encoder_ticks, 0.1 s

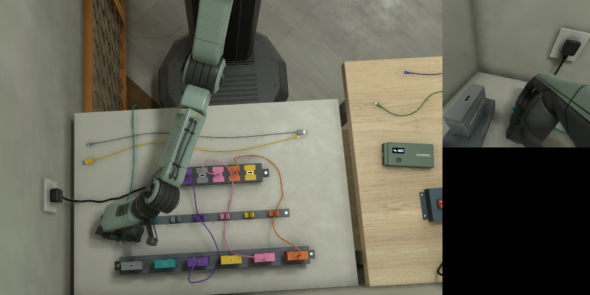R joints 20 24 73 -34 -70 91, 684 -329 866, 42 -7 -91, -16 -99 0, 10, tips 22 36 129, 23 77 131, 8 52 89, -13 48 79. Torso joints 697. Base. Camera 718 -54 2269, -20 1 -98, 5 100 0
2279,2326,2883,1660,1251,3088,10,22,36,129,23,77,131,8,52,89,-13,48,79,697,0,0,2048

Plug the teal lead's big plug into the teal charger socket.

2286,2320,2890,1673,1266,3061,10,22,35,129,23,77,131,8,52,90,-13,48,79,697,0,0,2048
